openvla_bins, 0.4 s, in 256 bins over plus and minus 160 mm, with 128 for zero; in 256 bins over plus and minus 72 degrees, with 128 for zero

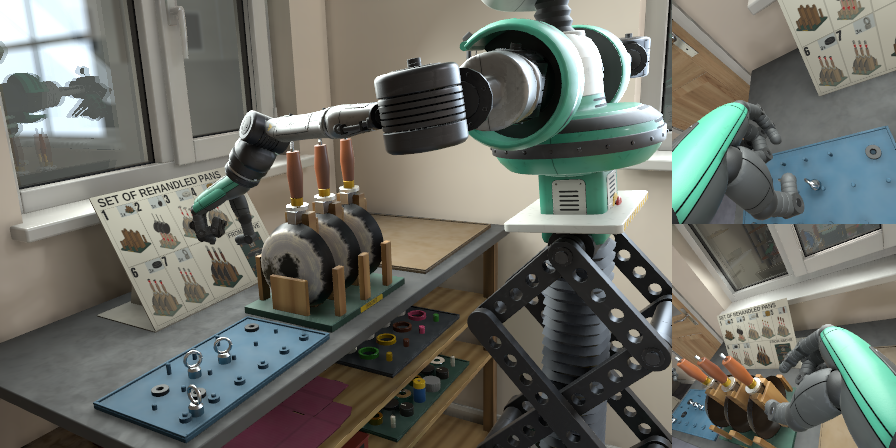R 193 -271 1450, -47 67 -58, -82 -10 56, 21, tips 14 22 125, 15 72 126, 6 43 74, -10 40 66, -22 39 59. L -188 39 1045, 9 95 30, 96 0 -27, 22, tips 16 -21 106, 17 -72 107, 6 -44 74, -10 -40 66, -21 -39 59. Base. Camera 490, -6 -97 -25

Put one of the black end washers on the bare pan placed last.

128 128 128 128 128 128 56 128 128 128 128 128 128 128 128 128 128 128 128 128 128 128 103 190 94 125 153 137 60 128 130 129 128 125 129 128 128 129 128 128 129 128 128 129 128 128 128
